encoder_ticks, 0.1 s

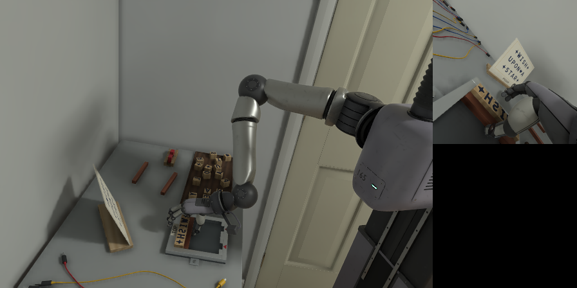R joints 93 43 38 114 7 74 -46, 490 -189 831, 31 -12 -94, 88 -33 34, 58, tips 12 3 105, 20 74 106, 6 74 106, -8 34 55. Torso joints 821. Base. Camera 681 500 1495, -30 -82 -48, -95 27 14
3103,2535,2478,3348,2132,2890,1527,58,12,3,105,20,74,106,6,74,106,-8,34,55,821,0,0,2048

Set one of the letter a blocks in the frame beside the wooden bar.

3104,2537,2476,3364,2129,2904,1531,58,13,4,105,20,74,106,6,74,106,-8,34,55,821,0,0,2048
